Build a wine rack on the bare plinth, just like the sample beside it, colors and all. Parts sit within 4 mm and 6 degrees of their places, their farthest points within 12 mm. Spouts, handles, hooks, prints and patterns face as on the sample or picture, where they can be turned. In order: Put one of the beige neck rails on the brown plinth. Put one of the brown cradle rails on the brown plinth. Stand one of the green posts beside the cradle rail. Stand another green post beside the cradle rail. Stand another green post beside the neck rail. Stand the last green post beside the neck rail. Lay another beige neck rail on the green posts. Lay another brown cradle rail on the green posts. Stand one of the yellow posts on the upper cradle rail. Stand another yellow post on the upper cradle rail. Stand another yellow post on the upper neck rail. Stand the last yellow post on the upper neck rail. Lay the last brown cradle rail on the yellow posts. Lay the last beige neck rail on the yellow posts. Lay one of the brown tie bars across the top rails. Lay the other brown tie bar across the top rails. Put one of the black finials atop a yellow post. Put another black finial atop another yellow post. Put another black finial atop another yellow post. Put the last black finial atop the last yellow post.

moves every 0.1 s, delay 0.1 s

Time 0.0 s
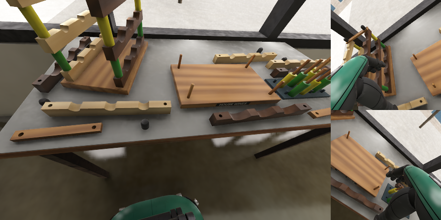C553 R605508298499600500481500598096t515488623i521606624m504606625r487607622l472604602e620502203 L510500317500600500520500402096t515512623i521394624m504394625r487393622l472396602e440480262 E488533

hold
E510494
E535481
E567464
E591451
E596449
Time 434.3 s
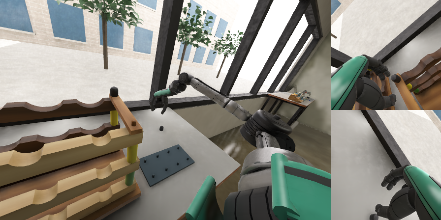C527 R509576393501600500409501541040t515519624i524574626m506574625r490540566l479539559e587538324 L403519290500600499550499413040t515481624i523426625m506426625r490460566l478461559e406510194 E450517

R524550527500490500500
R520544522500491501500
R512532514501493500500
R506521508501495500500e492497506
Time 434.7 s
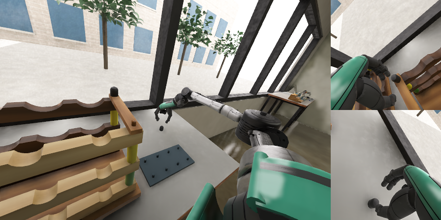C527 R518596403500600499404500528040t515519624i524574626m506574625r490540566l479539559e584539327 L403519290500600499550499413040t515481624i523426625m506426625r490460566l478461559e406510194 E450517

R502510503
hold
hold
hold
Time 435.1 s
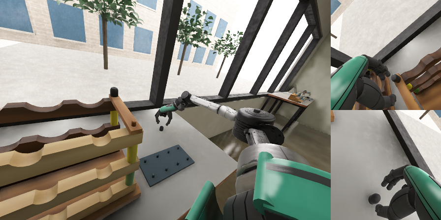C527 R519600404500600500403500525040t515519624i524574626m506574625r490540566l479539559e581539328 L403519290500600499550499413040t515481624i523426625m506426625r490460566l478461559e406510194 E450517

R500504500t500503500i500497500m500497500
R500509499t500504500i500498500m500498500
R501516499t501511498i499494499m500495499r500500498l500500498
R500519500t500502500i500498500m500499500r499500500l500499500
R500518500t500499500i501500500r500500501l500500501
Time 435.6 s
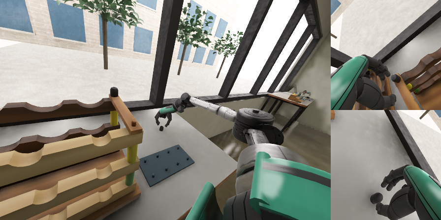C527 R519603404500600500403500525032t515524624i523571625m506571625r490540566l479539559e581539328 L403519290500600499550499413040t515481624i523426625m506426625r490460566l478461559e406510194 E450517

R500514500i501502501r500500501
Ri500501500
hold
R500500500
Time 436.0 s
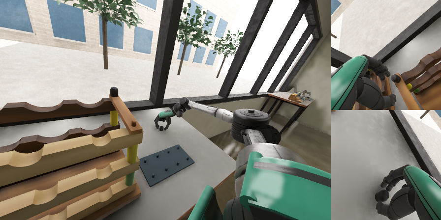C527 R519609404500600500403500525033t515523624i524570625m506571625r490540566l478539560e580540329 L403519290500600499550499413040t515481624i523426625m506426625r490460566l478461559e406510194 E450517

hold
Rt500502500i500497500m500497500
Rt500504500i500495500m500495500
Rt500504500i500495500m500495500
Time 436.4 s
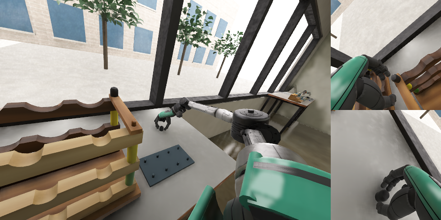C527 R519609404500600500403500525030t515524624i524569625m506569625r490540566l478539560e579540329 L403519290500600499550499413040t515481624i523426625m506426625r490460566l478461559e406510194 E450517

Rt500504500i500495500m500495500
Rt500503500i500495500m500495500
Rt500503500i500495500m500495500
Rt500499500i500500499m500495500
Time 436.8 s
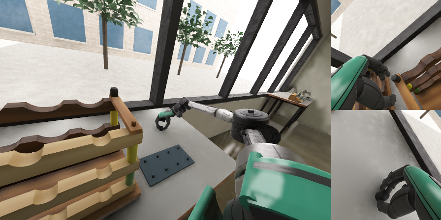C527 R519609404500600500403500525021t515528624i524564626m506563626r490540566l478539560e579540329 L403519290500600499550499413040t515481624i523426625m506426625r490460566l478461559e406510194 E450517

Rt500501500i500498500m500499500
Rt501508498i499496499m500498498r500500499l500500499
Rt501514497i499493499m500496498r500500497l501500497
Rt501511497i499495498m500496498
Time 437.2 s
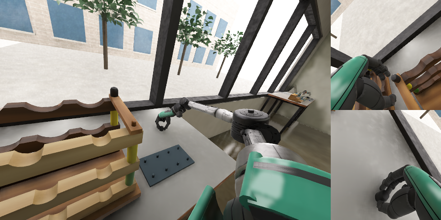C527 R519609404500600500403500525019t515528624i524562626m506562625r490540566l478539559e579540329 L403519290500600499550499413040t515481624i523426625m506426625r490460566l478461559e406510194 E450517

Rt501511497i499494498r500500497l501501497
Rm500495498r500500497
Ri499493498r500500497l500500498
R500498499t501511497r500500497l500500498
